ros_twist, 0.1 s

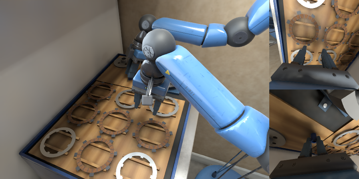R 634 17 41, 21 36 -91, -86 51 0, 20. L 429 184 83, 17 -2 -98, 96 24 17, 52. Base. Camera 208 501 476, 49 -59 -64, -80 -60 -6

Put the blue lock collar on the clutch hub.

right_twist: {linear: {x: -0.010, y: -0.008, z: 0.026}, angular: {x: 0.00, y: 0.00, z: 0.00}}
right_gripper: {position: 0.010}
left_twist: {linear: {x: 0.000, y: 0.000, z: 0.000}, angular: {x: 0.00, y: 0.00, z: 0.00}}
left_gripper: {position: 0.052}
cmd_vel: {linear: {x: 0.000, y: 0.000}, angular: {z: 0.00}}
